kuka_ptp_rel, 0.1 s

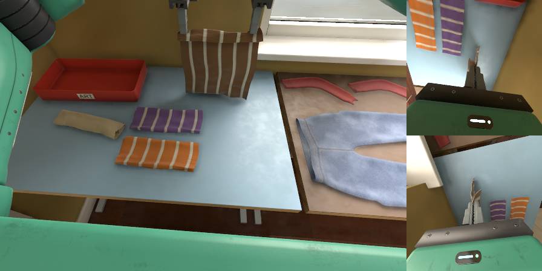R joints 107 16 -98 60 -75 95 -46, 731 -100 289, 1 0 -100, -100 0 -1, 2. L joints 102 17 -90 60 98 -99 -46, 730 107 281, -1 0 -100, 100 0 -1, 2. Torso joints 552. Base. Head 4 54. Camera 130 5 573, 58 4 -81, 7 -100 0

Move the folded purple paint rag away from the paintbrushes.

R: PTP_REL {A1 0.59, A2 0.95, A3 0.12, A4 0.08, A5 0.15, A6 0.71, A7 -0.78}
R: GRIP(3.0)
L: PTP_REL {A1 0.57, A2 -1.69, A3 0.32, A4 -1.71, A5 0.23, A6 -0.68, A7 0.08}
L: GRIP(3.0)
SET_torso({t1 -0.9})
